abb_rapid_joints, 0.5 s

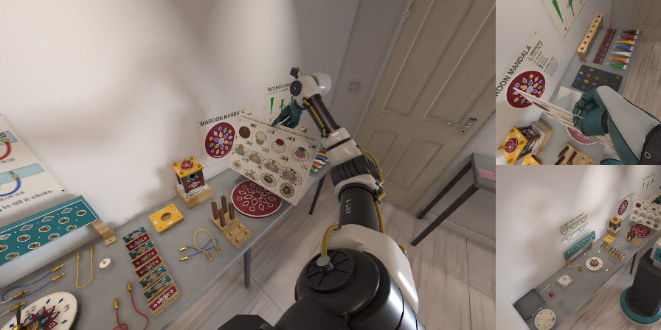R joints 42 74 80 68 -93 89, 459 -635 447, 57 52 -64, 20 -84 -50, 0, tips 15 45 122, 23 57 121, 5 58 120, -12 77 122, -27 79 109. Torso joints 418. Base. Head -45 35. Camera 55 -70 717, 58 -58 -58, -71 -71 0
MoveAbsJ [41.7,74.4,80.4,68.0,-92.6,89.4], vmax, fine, tool0;
g_MoveTo 0.0;
Set_thumb [14.5,44.9,122.5];
Set_index [22.9,57.2,121.4];
Set_middle [4.6,58.0,120.2];
Set_ring [-12.2,76.8,121.6];
Set_little [-27.3,79.2,109.4];
Set_torso [417.5];
Set_base [0.0,0.0,0.0];
Set_head [-44.9,35.0];

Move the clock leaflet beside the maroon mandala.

MoveAbsJ [33.6,66.2,79.7,58.8,-83.4,93.9], vmax, fine, tool0;
Set_thumb [17.6,68.3,110.2];
Set_index [20.4,47.2,117.5];
Set_middle [4.7,47.9,115.3];
Set_ring [-12.2,76.6,121.6];
Set_little [-27.2,79.0,109.4];
Set_base [-0.1,-0.1,0.0];
